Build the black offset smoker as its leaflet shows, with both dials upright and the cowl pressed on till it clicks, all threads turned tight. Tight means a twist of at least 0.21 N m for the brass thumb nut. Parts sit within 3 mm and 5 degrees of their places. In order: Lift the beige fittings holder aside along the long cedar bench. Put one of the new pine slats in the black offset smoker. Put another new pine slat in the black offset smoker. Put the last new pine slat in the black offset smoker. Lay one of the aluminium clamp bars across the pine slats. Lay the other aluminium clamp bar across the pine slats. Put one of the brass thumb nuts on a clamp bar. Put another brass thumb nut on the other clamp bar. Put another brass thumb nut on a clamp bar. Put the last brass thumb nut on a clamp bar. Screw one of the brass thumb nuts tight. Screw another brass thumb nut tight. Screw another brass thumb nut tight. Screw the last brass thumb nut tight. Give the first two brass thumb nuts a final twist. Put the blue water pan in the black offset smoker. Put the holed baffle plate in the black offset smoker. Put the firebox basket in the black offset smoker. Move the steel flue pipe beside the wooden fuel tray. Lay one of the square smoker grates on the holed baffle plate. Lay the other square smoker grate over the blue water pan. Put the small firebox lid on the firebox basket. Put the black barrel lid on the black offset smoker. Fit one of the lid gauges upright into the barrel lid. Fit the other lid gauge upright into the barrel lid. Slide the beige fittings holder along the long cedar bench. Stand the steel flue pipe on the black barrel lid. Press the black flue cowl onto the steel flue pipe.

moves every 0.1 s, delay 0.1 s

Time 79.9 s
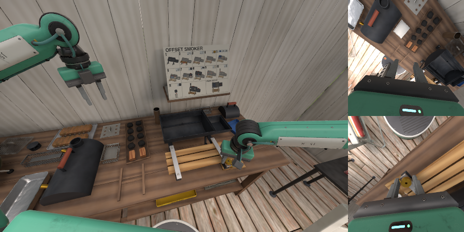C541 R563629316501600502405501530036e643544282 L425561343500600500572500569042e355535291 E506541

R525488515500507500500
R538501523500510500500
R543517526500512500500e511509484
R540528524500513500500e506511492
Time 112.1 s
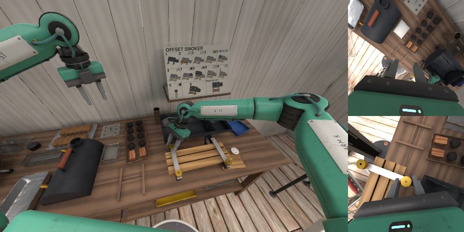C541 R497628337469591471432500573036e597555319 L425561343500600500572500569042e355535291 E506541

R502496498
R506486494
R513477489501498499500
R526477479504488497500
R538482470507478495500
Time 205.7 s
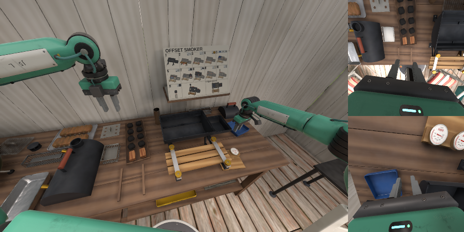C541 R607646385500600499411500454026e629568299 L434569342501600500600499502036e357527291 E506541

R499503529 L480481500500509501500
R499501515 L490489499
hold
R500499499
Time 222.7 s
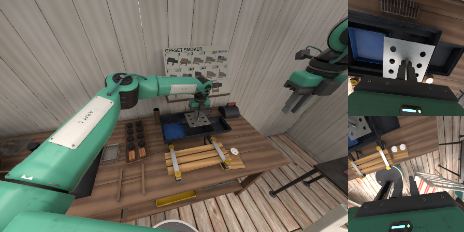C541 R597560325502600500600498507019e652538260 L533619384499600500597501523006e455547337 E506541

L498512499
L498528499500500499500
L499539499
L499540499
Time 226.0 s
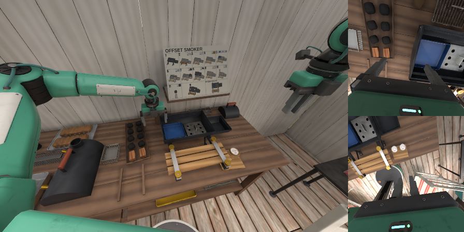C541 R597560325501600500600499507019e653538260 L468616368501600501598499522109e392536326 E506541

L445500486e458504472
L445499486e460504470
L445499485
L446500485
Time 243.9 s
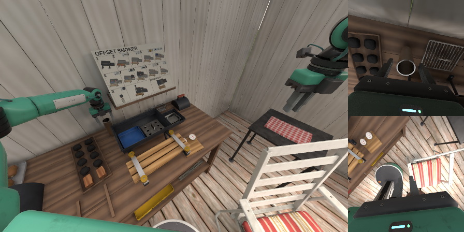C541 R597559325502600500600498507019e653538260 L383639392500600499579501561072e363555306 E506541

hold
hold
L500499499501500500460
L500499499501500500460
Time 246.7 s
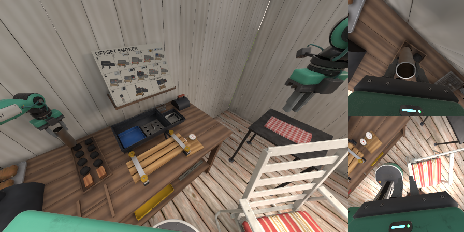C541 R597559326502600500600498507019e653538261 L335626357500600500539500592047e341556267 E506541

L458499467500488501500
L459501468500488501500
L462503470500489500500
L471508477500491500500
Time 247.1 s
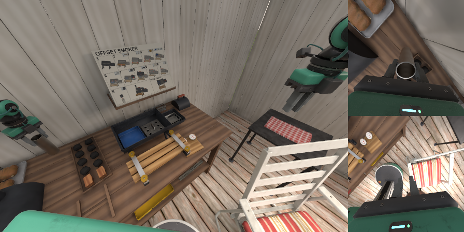C541 R597559326502600500600498507019e653538261 L317627343500600500522500598047e338559255 E506541

L481512485500493500500
L491508493
hold
L501498499500500501500
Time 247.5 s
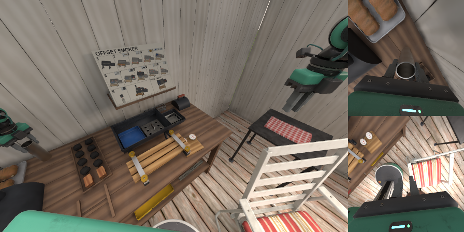C541 R597559326502600500600498507019e653538261 L310631338501600500514500599047e338560251 E506541

hold
hold
L502507499
L502517498
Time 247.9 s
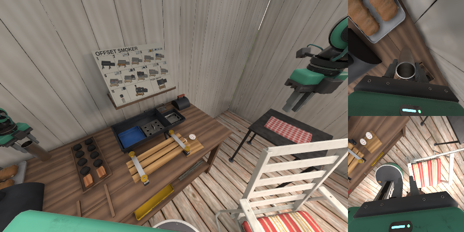C541 R597559326502600500600498507019e653538261 L310633338500600500514500599047e338560251 E506541

L502518498499500500500
L501513498
L501508499
L501506498
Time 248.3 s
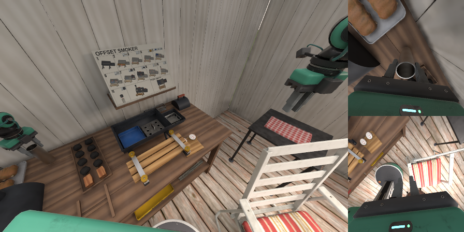C541 R597559326502600500600498507019e653538261 L310639338500600499514501599047e338560253 E506541

hold
hold
hold
L501500499500500500519
hold
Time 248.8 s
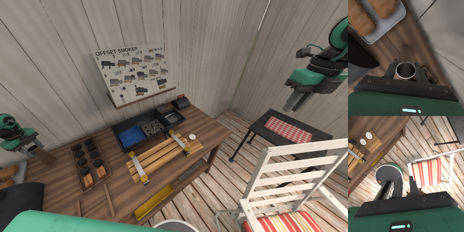C541 R597559326502600500600498507019e653538261 L310640338500600499514501599047e338560253 E506541

hold
hold
L501496499
L501484499
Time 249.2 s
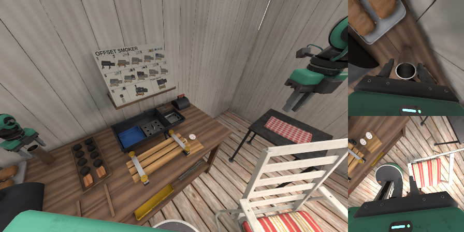C541 R597559326502600500600498507019e653538261 L310641338500600499514501599066e338560253 E506541

L505472500500499499500
L522471506499495494500
L540478513499491489460
L551489518499490487460
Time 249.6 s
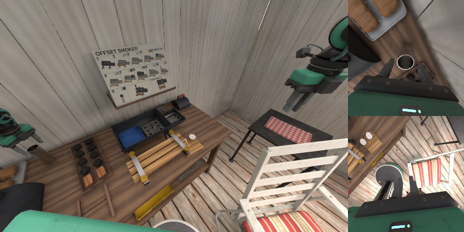C541 R597559326502600500600498507019e653538261 L314632339504600499511501599066e338560252 E506541

L554497518499489486460
L555501518500489486480
L554502518501489486500
L554502519502489486500e503497513
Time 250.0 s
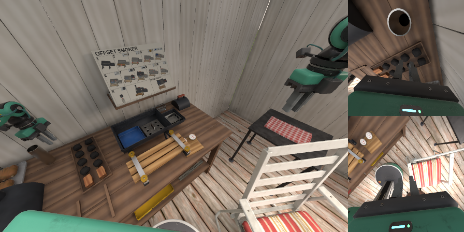C541 R597559326502600500600498507019e653538261 L336630347523597500495501600017e339559257 E506541

Re499498501 L554502522503489486500e503495515
L551502525503489486500e504496518
L548501530503488486500e506498522
L544502535504488486500e508498526
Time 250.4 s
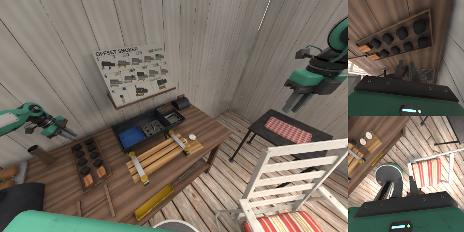C541 R597559326502600500600498507019e653538261 L359632357542590508479501598017e340558263 E506541

L540502540505489487500e509499530
L536502543506489487500e511500533
L533501546506488487500e513502534
L530501547506488487500e513504534
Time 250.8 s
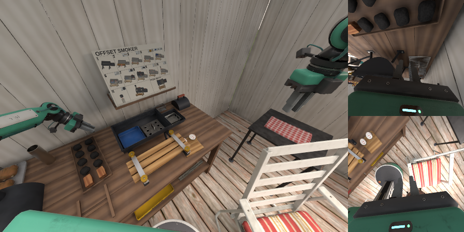C541 R597559326502600500600498507019e653538261 L376633374557580521463501593017e343557275 E506541

L530502548507489488500
L529502548508489488500
L528504546508489489500
L522510537507491492500
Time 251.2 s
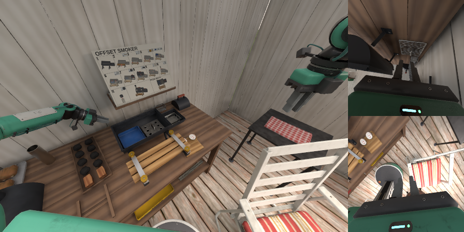C541 R597559325502600500600498507019e653537261 L389634394565565538449502586017e350560288 E506541

L517515526505493495500
L514518515
L514518507
L515517505501500500500
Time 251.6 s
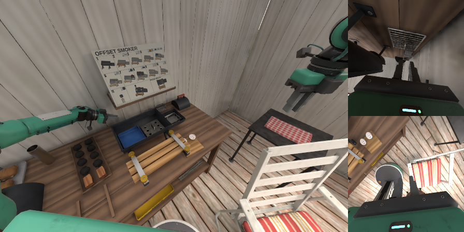C541 R597559325502600500600498507019e653537261 L397640407567557548441501580017e355568296 E506541

L516517505
L517516506
L516515506e513509515
L515513506
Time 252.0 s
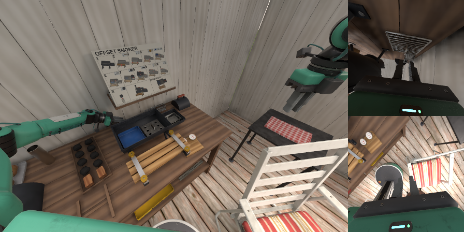C541 R597559325502600500600498507019e653537261 L404647409567557548441501581017e359573301 E506541

L513511505
L508506503
L503501501
hold
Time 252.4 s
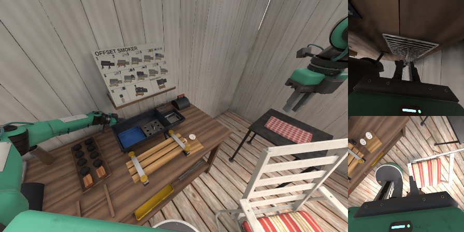C541 R597559325502600500600498507019e653537260 L409652412567557549441501581017e363575305 E506541

hold
L509504505
L517511512
L522515515
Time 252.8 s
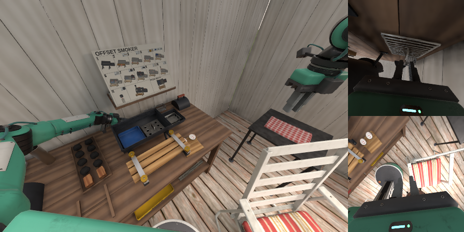C541 R597558325502600500600498507019e653537261 L412654414567556549441501581017e365576306 E506541

L521515514500499500500
L516512510
L511508506
L505503503
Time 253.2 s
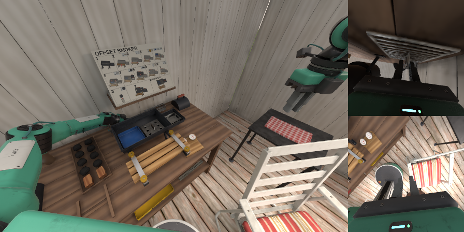C541 R597559325502600500600498507019e653537260 L419660419566557549440501580017e372582312 E506541

hold
hold
L501498498500500500483
hold
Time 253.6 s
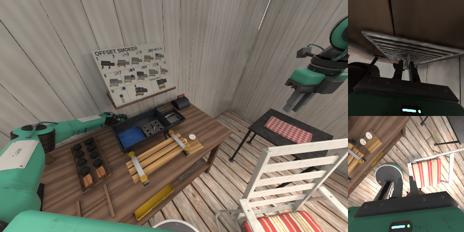C541 R597559325502600500600498507019e653537260 L420661420566557549440501580017e374583313 E506541

L500499499
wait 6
L499499499
hold
hold
hold
Le502508499
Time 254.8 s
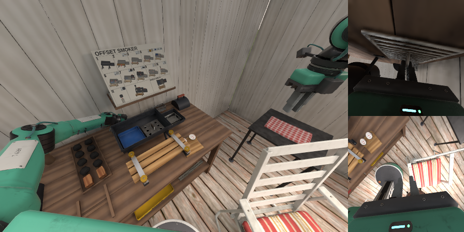C541 R597559325502600500600498507019e653537261 L420661420566557549440501580006e374583313 E506541

hold
Le501514496
hold
L496493495501500499500e494507491
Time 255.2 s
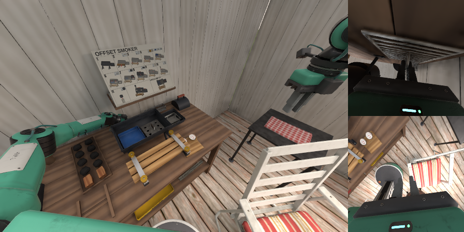C541 R597559325502600500600498507019e653538260 L420661420566557549440501580006e374586311 E506541

L491486491e488499490
L486482487e484492488
L485482483e482490486
L484484481
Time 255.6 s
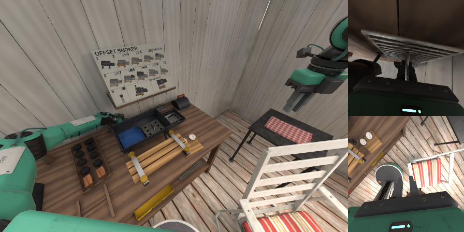C541 R597559325502600500600498507019e653537260 L416656416567556549440501580006e368585307 E506541

L485483482500500500500
L486482483
L487481483
L489478486
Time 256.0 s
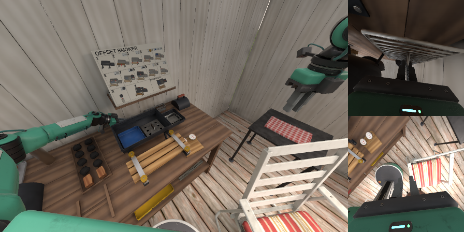C541 R597558325502600500600498507019e653537260 L409649409566556549440501580006e360580299 E506541

L491474490
L493472493
L494472494
L494472494
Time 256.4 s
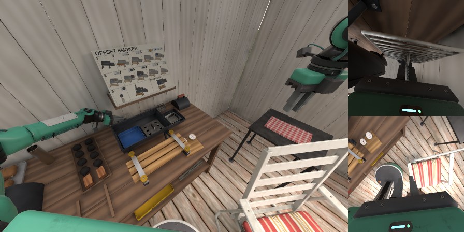C541 R597558325502600500600498507019e653537261 L406639405566556549440501580006e354574293 E506541

L494472494
L492473493
L492473493
L492473493
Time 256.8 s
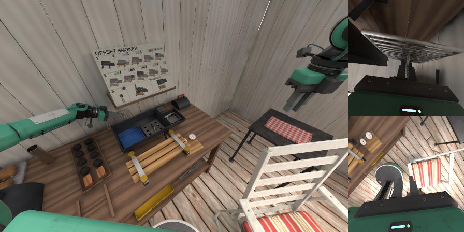C541 R597558325502600500600498507019e653537261 L402628402566556549440501580006e351569289 E506541

L494473492
L503475489e495489493
L514479484e495489492
L527485476500498500500
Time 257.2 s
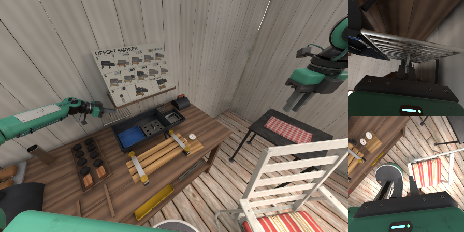C541 R597559325502600500600498507019e653538261 L402618399566556549440501580006e348565284 E506541

L534492470500496500500
L528496475500493500500
L518497484500490500500
Re499501502 L512498490500488500500e498488495
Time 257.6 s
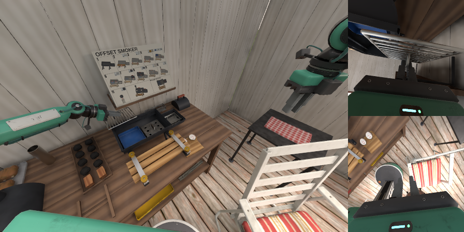C541 R597559325502600500600498507019e653538261 L413616389562557555433500575006e344561277 E506541

L511498490500488500500e500486497
Re499499501 L511497489500488500500e500487499
L511498489500489500500e501488501
L510498490500490500500e501493502
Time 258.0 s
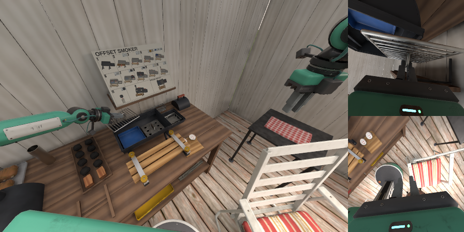C541 R597559325502600500600498507019e653537261 L419615385549556566420500560006e343554275 E506541

L510498490500490500500e500499501
L510499490500490499500e500504501
L510498491500490499500
L509498491500490500500
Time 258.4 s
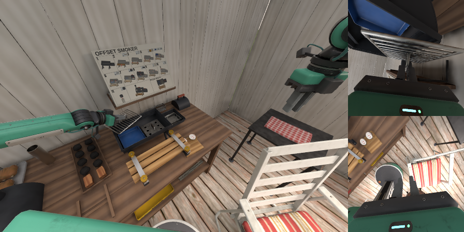C541 R597558326502600500600498507019e653537261 L422615381541556572413501549006e343555274 E506541

L514499486500484500500
L521499479500476500500
L527497477500471500500
L530496478500470500500e530504556
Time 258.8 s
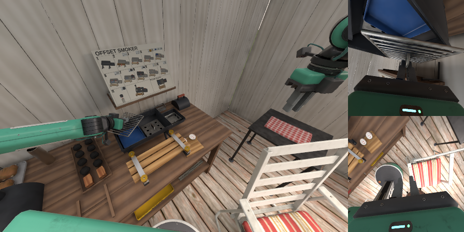C541 R597558326502600500600498507019e653537261 L429615375519557580403500522006e345558278 E506541

L533497485500469500500e542503570
L535497494500469500500e559505578
L534497505500469500500
L531497515500469501500e573506565
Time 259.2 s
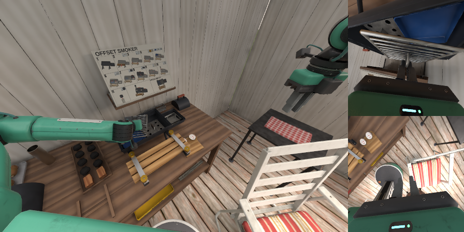C541 R597559326502600500600498507019e653537261 L443614370482556581403501477006e362561305 E506541

L529497522500472501500e573494554
Re500500501 L528496527500477501500e569478543
L525496527500485500500e556472529
L521496523500493500500e539476517
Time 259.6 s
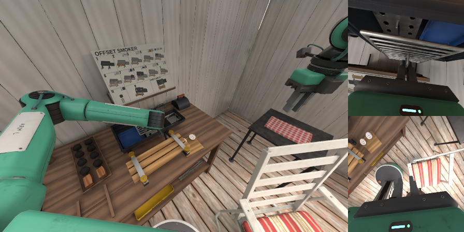C541 R597559325502600500600498507019e653537260 L455613381452556568418500443006e391558328 E506541

L513497515e524487509
Le509494503
hold
hold
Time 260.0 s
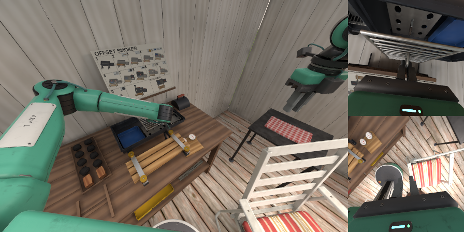C541 R597558325502600500600498507019e652537260 L460612386450556566420500440006e402550333 E506541

hold
hold
L500513500
L500526501500499500500
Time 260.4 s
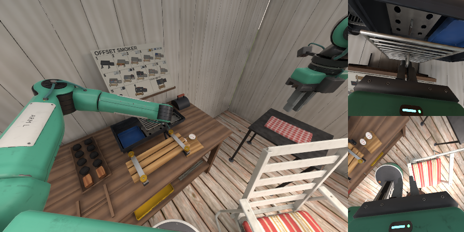C541 R597558325502600500600498507019e652537260 L460612386450556566420500440006e402550333 E506541

L500528501
L499521500
L499515498
L499510498500500499500
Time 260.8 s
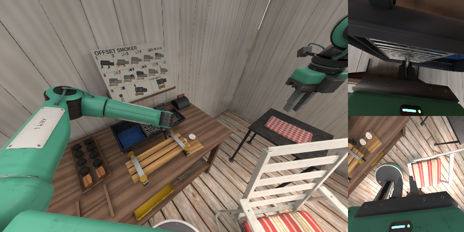C541 R597558325502600500600498507019e652537260 L460624387450556566421500439006e404557334 E506541

hold
L499500499
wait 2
L500499499
L500498499
L500499498
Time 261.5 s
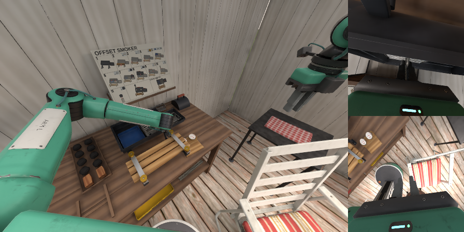C541 R597558325502600500600498507019e652537260 L461626387450556566421500439006e404559334 E506541

hold
hold
hold
L499500499500500500518
hold
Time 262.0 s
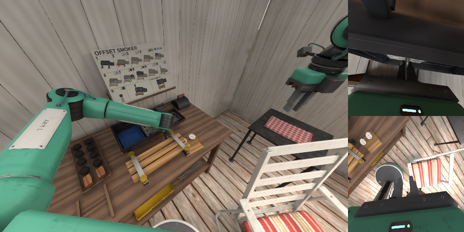C541 R597558325502600500600498507019e652537260 L461626387450556566421500439006e404559334 E506541

hold
hold
L499497499
L498486499499501500500e498491499
L495474498497502501500e492480497
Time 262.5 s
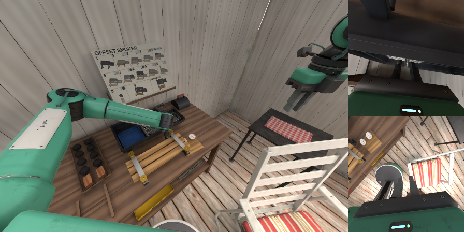C541 R597558325502600500600498507019e652537260 L461626387450556566421500439024e404559334 E506541

L484472493490507504500
L472477488482512507506
L463482487478516508500
L460486486477517508500
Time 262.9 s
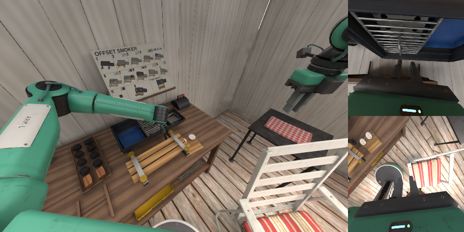C541 R597559325501600500600499507019e652537260 L454616384453563562415487449024e395550330 E506541

L460489485478518507500
L461490485479519506500
L460491485479520505500
L460491484479520505500e464491467
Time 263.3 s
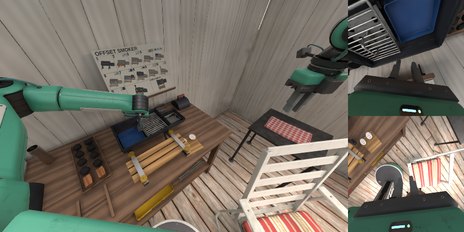C541 R597559325502600500600498507019e653537260 L438611378461577550408466481030e377543318 E506541

L460490484480521504500e467492466
L461489485481522503500
L461490484482523502500
L461490484482523501500
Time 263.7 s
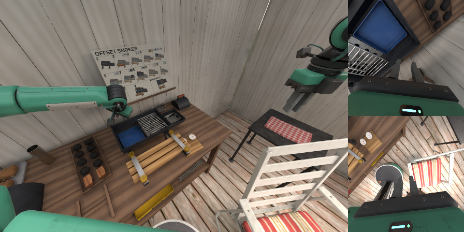C541 R597559325502600500600498507019e653537260 L421607372470588536410461521030e361540303 E506541

L461490485483524500500
L462490485484524499500
L462489484485525498500
L461488484485525498500
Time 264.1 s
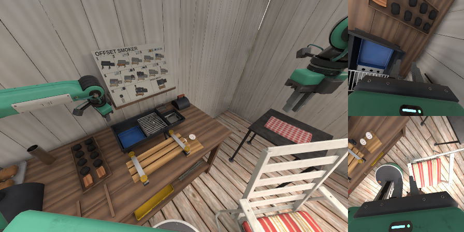C541 R597559325502600500600498507019e653537261 L405604366481596522425471559030e351543288 E506541

L461488484486525497500
L462489485486526495500
L462489485487526494500e493502483
L463489485488525494500
